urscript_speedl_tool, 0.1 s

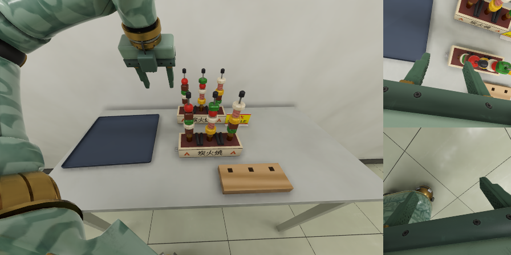R 505 679 -76, 0 100 0, 87 0 -50, 110. L -95 152 363, -1 92 39, 100 -1 4, 60. Base. Head 30 42. Camera 1277, 0 67 74, 100 0 0

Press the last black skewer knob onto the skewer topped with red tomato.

speedl(in_tool([0.000, 0.000, 0.000, 0.00, 0.00, 0.00]), a=5) # right
rq_move(0) # right
speedl(in_tool([0.064, -0.124, -0.004, 0.00, 0.00, 0.00]), a=5) # left
rq_move(117) # left
set_base([0.000, 0.000, 0.00])
set_head([0.00, 0.00])
